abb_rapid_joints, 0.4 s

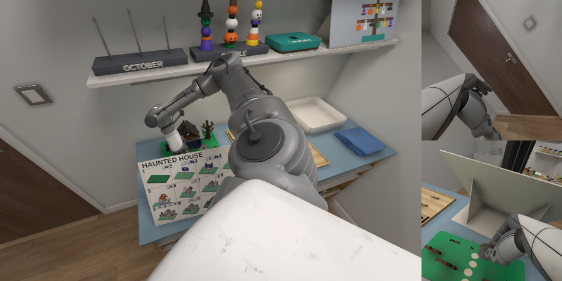R joints 61 69 -88 97 107 -81 -96, 468 -444 927, -9 -38 -92, -74 64 -19, 0, tips 17 43 134, 18 59 135, 7 49 68, -11 46 60. L joints -10 53 -19 133 -7 -50 57, 521 354 1042, 46 0 -89, -89 0 -46, 104, tips 9 10 133, 25 -112 135, 6 -113 135, -11 -113 131. Torso joints 867. Base. Head -58 47. Camera 97 -68 1565, 36 -58 -73, -85 -53 0
T_ROB_R: MoveAbsJ [60.5,69.2,-87.7,97.4,106.7,-80.9,-96.4], vmax, fine, tool0;
T_ROB_R: g_MoveTo 0.0;
T_ROB_R: Set_thumb [17.4,43.2,133.9];
T_ROB_R: Set_index [18.0,58.7,135.4];
T_ROB_R: Set_middle [6.8,48.9,67.7];
T_ROB_R: Set_ring [-10.7,46.3,60.0];
T_ROB_L: MoveAbsJ [-10.1,52.5,-19.4,133.1,-6.8,-50.4,57.5], vmax, fine, tool0;
T_ROB_L: g_MoveTo 103.7;
T_ROB_L: Set_thumb [8.8,9.9,133.1];
T_ROB_L: Set_index [24.9,-112.4,134.9];
T_ROB_L: Set_middle [6.5,-112.6,135.3];
T_ROB_L: Set_ring [-11.3,-113.1,131.3];
Set_torso [866.5];
Set_base [0.0,0.0,0.0];
Set_head [-58.1,47.0];

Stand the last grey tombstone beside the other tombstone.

T_ROB_R: MoveAbsJ [61.9,56.7,-86.7,84.8,104.3,-81.4,-95.2], vmax, fine, tool0;
T_ROB_R: Set_thumb [20.6,72.5,119.3];
T_ROB_R: Set_index [23.5,28.1,119.4];
T_ROB_R: Set_middle [6.7,48.1,68.3];
T_ROB_R: Set_ring [-10.6,46.1,60.3];
T_ROB_L: MoveAbsJ [-10.6,51.7,-19.7,132.3,-7.7,-49.4,57.3], vmax, fine, tool0;
Set_torso [874.2];
Set_base [-0.1,0.0,0.0];
